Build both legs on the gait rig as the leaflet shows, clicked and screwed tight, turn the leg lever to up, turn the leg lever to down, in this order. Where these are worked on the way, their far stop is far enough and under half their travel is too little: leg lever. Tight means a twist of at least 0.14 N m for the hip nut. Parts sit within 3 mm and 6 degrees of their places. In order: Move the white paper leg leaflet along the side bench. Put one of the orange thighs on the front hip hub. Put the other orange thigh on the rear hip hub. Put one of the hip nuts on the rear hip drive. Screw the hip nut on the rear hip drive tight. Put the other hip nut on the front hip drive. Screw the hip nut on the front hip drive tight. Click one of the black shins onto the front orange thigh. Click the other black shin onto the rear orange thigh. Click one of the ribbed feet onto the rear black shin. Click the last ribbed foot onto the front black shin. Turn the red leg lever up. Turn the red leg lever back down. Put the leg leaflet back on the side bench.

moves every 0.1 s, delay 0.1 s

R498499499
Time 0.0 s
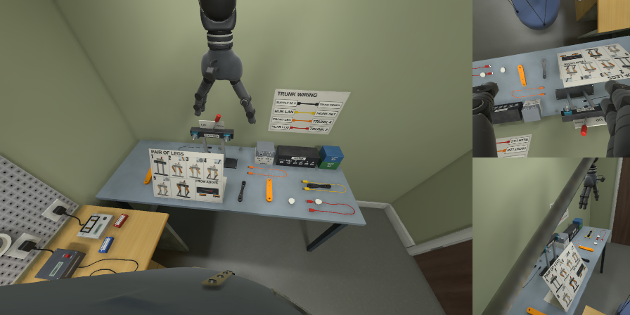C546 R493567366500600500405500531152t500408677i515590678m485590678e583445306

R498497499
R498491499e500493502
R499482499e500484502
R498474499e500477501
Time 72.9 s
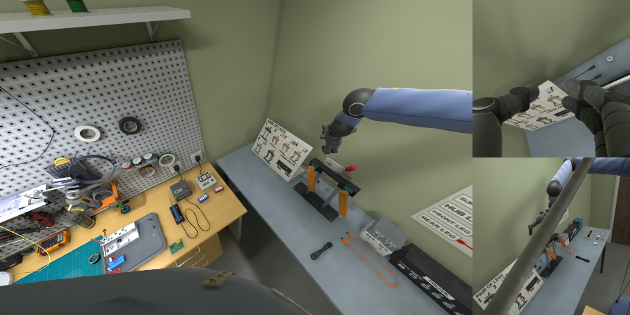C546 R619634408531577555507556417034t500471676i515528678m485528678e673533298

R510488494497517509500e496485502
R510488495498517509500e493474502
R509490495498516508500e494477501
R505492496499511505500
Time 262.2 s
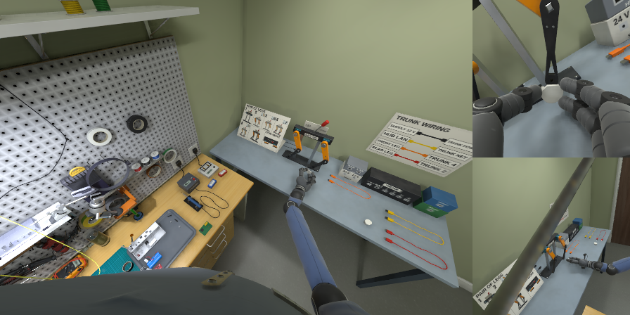C546 R631726429556512582564557448025t500475676i515522677m485522678e585686253

R502499504498500500500t500504499i500499500
R505499509497500499500t500503500m500496499
R506498512497500499500
R506499511498500500500t500502500i500499500m500497499
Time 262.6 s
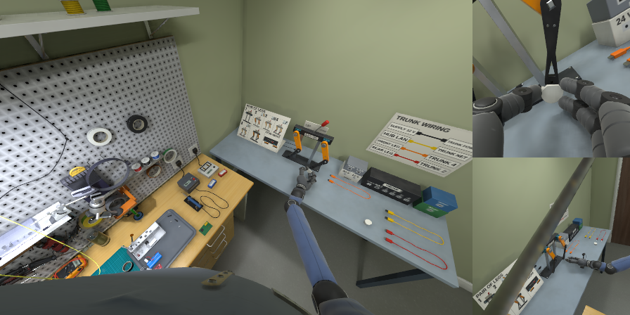C546 R633727432556514581564555446025t500474677i515522677m485522678e585685256

R505499508
R504497505499500500500
R502498502i500499500
hold
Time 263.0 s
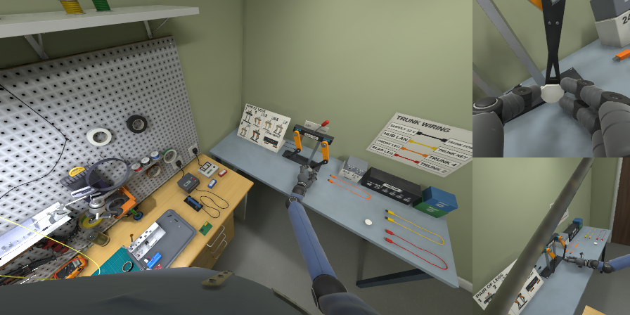C546 R635727435556516581564554445027t500473677i515523678m485523678e586684259

Ri500499500
Rm500496499
R499498500i500499500
R501499501
R502499503
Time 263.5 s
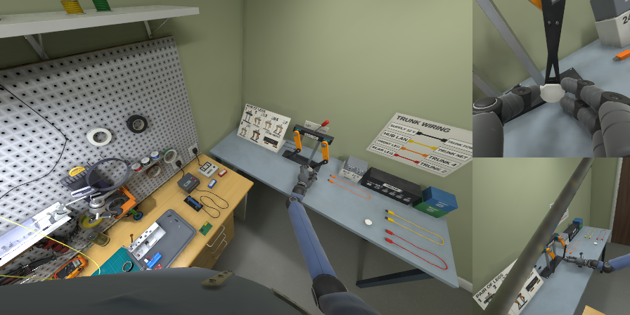C546 R635727435556516581564554445029t500473677i515523678m485524678e586684259

R502499503
R501497502
R501498500
hold
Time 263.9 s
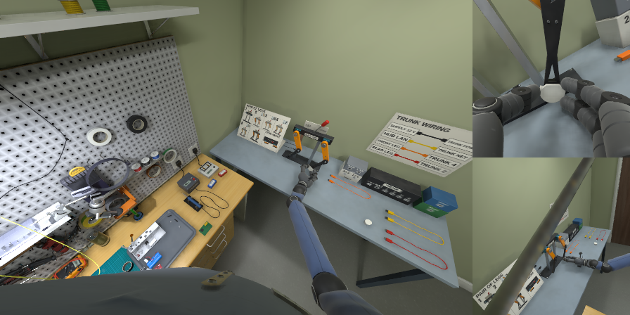C546 R636727436556516581564554445029t500472677i515524678m485524678e586683260

R499499500
R499499501e503498505
Re503498505
R499498501
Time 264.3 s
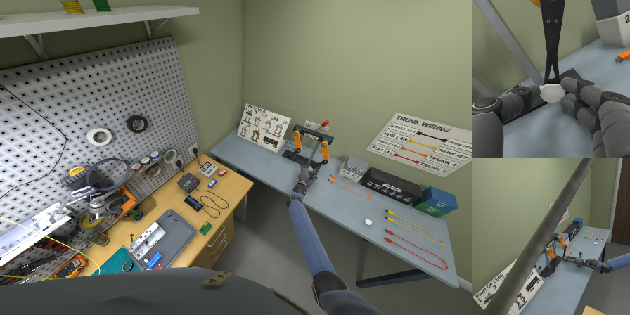C546 R636727436556516581564554445029t500472677i515524678m485524678e587683261

R499497501
hold
R500498501
R501498501
